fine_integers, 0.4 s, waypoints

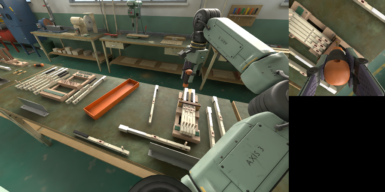R 773 -21 247, 0 0 -100, 77 64 0, 31. Base. Camera 236 29 539, 71 26 -66, 34 -94 0
77301,-2112,24698,-13272,-28453,-28,3068,0,0,0

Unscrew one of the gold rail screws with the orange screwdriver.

77489,-2043,24698,-24331,-19839,-12,2122,-28,-18,-2
